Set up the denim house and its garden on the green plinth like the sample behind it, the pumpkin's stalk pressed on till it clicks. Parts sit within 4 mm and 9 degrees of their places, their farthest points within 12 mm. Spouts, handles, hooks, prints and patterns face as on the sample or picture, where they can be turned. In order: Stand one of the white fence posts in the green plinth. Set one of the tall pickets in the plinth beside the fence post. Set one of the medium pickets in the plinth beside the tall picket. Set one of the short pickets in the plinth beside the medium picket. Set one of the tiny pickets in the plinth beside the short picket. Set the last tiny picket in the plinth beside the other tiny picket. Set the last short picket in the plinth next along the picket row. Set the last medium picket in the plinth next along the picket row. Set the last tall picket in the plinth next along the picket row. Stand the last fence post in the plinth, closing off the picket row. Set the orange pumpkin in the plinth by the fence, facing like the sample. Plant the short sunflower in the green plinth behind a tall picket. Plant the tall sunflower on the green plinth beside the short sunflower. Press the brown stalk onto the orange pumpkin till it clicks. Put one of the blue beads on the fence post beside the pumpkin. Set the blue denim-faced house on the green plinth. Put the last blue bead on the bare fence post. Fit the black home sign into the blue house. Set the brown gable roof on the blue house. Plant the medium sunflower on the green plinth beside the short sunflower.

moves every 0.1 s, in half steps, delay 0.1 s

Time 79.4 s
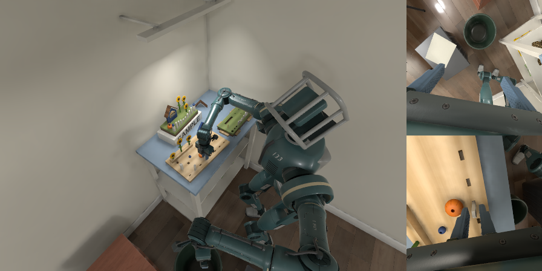C548 R494752428500600500574499433019e527682494 L494707292500600500493501600110e564641267

hold
hold
hold
hold
R500494500
R500480500
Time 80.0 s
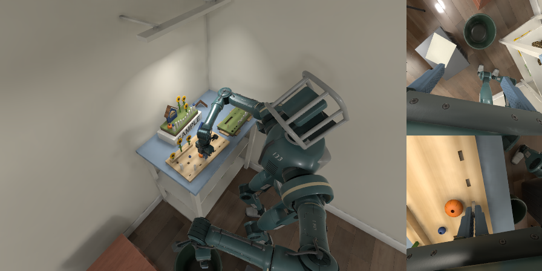C548 R494752428500600499574499433005e528682494 L494707292500600499493501600110e564641267

R503468505e503480505
R513466519
R530472537
R549482559500498500500
R562490576
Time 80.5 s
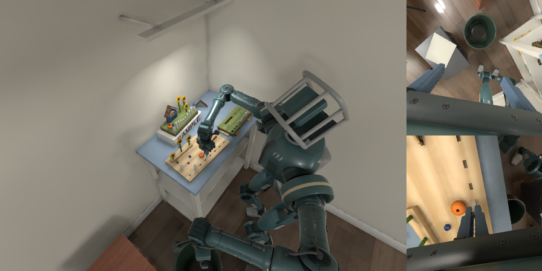C548 R498744433500600499575499433005e536678501 L494707292500600500493501600110e564641267

R569494582501498498500
R568494584503496499500
R568496584
R569496582500498500500
R569496582500498500500
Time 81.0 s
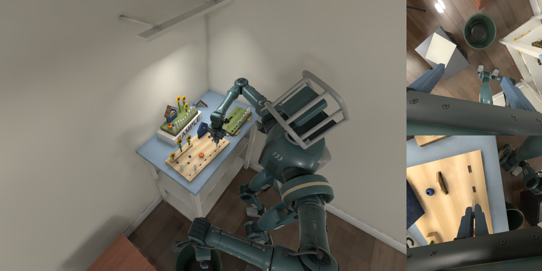C548 R516742456500600500576500435005e565679517 L494707292500600500493500600110e564641267

R566496583501498498500
R568496584501498498500e636512507
R568496584500496500500e640520493
R569496582e636514481
R566496579501498498500e625508474
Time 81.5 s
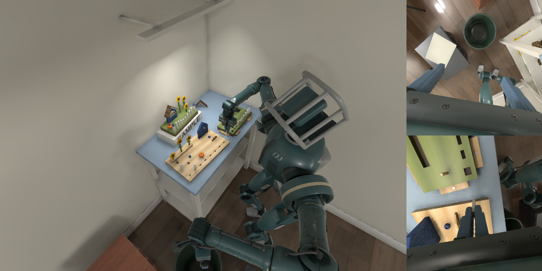C548 R535741478500600499578500438005e602683518 L494707292500600500493500600110e564641267

R560496575503498499500e609508467
R553500567
R544506553500498500500
R532510539
R518514524
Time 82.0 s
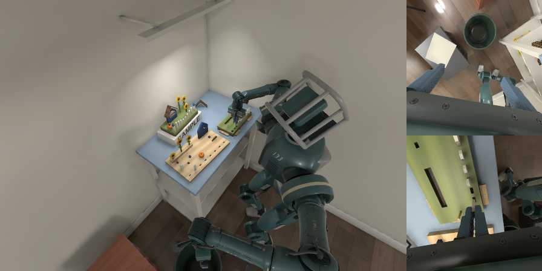C548 R549741496500600499579500439005e624683509 L494707292500600500493501600110e564641267

R508514513
R503508505
hold
hold
R500502500
R502506501
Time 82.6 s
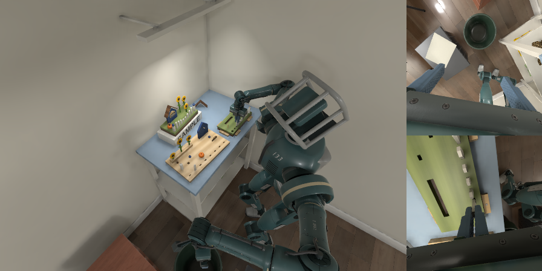C548 R551743498500600499579500439005e626683508 L494707292500600499493501600110e564641267

R502510501
R500510500
R500508500
R500510500
R500512500
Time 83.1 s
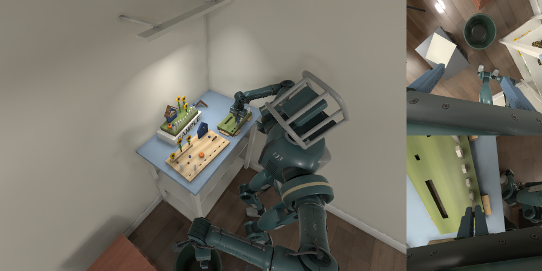C548 R551745498500600499579500439005e626683508 L494707292500600500493501600110e564641267

R500512500e496508501
R502512501
R502512501
R502514501
R500514500
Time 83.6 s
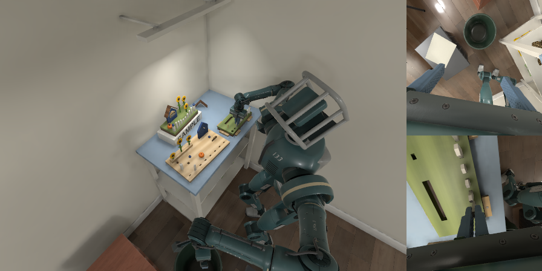C548 R551748498500600499579500439005e625684509 L494707292500600500493500600110e564641267

R500512500
hold
hold
R502504501
R502500501500500500510
hold
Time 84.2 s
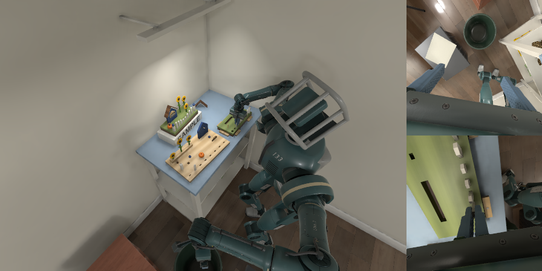C548 R551749498500600499579500439005e625683509 L494707292500600500493501600110e564641267

hold
hold
R500498500
R500492500
R500482500
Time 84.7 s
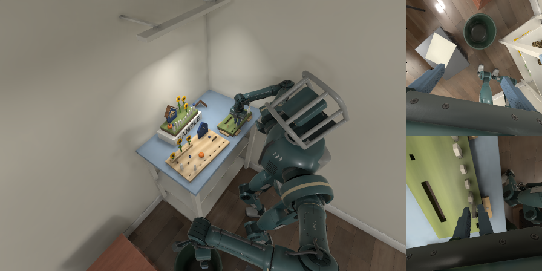C548 R551748498500600500579500439015e625683509 L494707292500600499493501600110e564641267

R500470500
R499462497
R489462488e487506507
R475468471501500498505
R457482449
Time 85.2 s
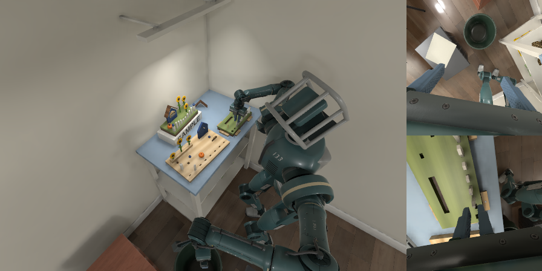C548 R549739495500600500579500439017e622684510 L494706292500600499493501600110e564641267

R440492429500502500500
R433498419
R432498416
R431500418500502500500
R431500418
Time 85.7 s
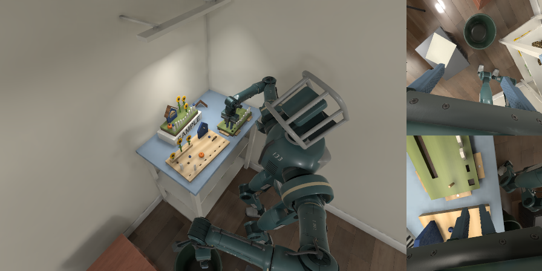C548 R531738474501600500578500438020e591681519 L494707292500600499493501600110e564641267

R431500418497502501500
R431498418497502501500
R431498418500502500500
R431498418500502500500e376486460 Le500500500
R431498418499502502500e384484447
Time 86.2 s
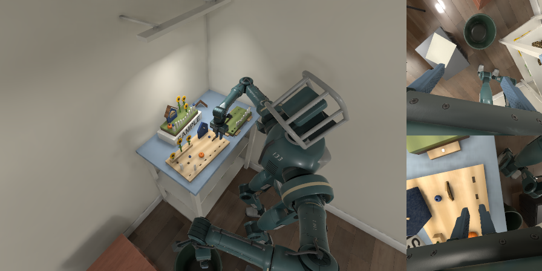C548 R513738452501600500577499436020e555678514 L494707292500600499493501600110e564641267

R431498418499502502500
R432500416
R432500416500502500500
R431498418
R433498419499502502500
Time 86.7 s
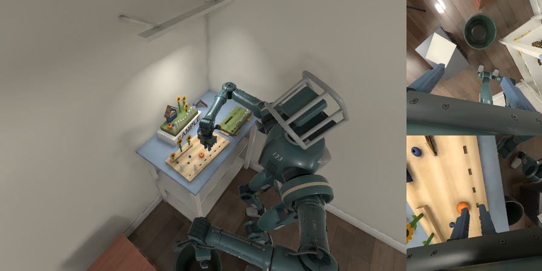C548 R494738430501600500576500435020e529677496 L494707292500600499493501600110e564641267

R436500424499502502500
R440500429499502502500e449494428
R449504442
R460508454
R474516469
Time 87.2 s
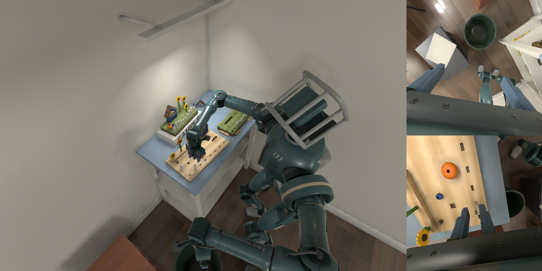C548 R480739412500600500575500434020e516676477 L494707292500600499493501600110e564641267

R484516483
R494512494
hold
hold
hold
R499512502500502500500
